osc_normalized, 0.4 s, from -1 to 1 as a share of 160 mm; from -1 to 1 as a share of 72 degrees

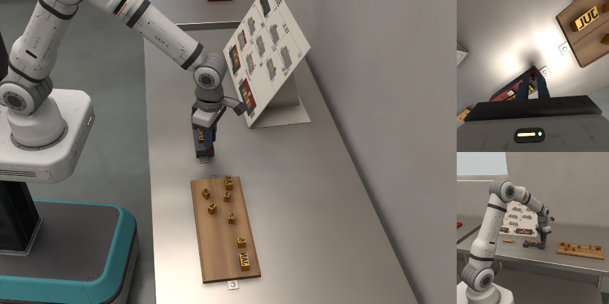R 577 -82 53, 0 0 -100, -34 -94 1, 16. Base. Camera 663 -1051 955, -3 72 -70, 100 6 3

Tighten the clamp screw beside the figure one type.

[0.003, 0.001, -0.035, 0.000, 0.001, 0.007, 1.00, 0.000, 0.000, 0.000]
